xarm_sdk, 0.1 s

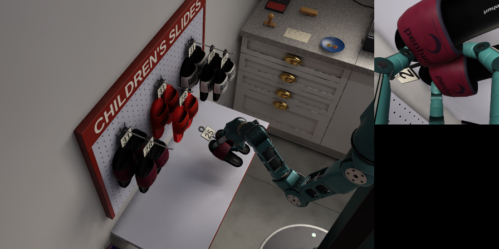R 402 -369 112, 37 -24 -90, 9 97 -22, 66, tips 0 -37 159, 40 23 155, -36 21 159. Camera 637 563 1444, -6 -61 -79, -99 10 -1
arm.set_servo_cartesian([402.0, -369.4, 111.9, -166.2, 22.4, 179.9])
arm.set_gripper_position(381)
arm.move_thumb(0.0, -36.8, 159.4)
arm.move_index(39.6, 22.9, 154.8)
arm.move_middle(-36.3, 20.9, 159.4)

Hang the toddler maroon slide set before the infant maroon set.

arm.set_servo_cartesian([417.3, -332.8, 139.7, -162.0, 28.1, 181.7])
arm.set_gripper_position(295)
arm.move_thumb(0.0, -33.6, 159.0)
arm.move_index(19.7, 12.4, 150.6)
arm.move_middle(-28.4, 17.0, 158.7)
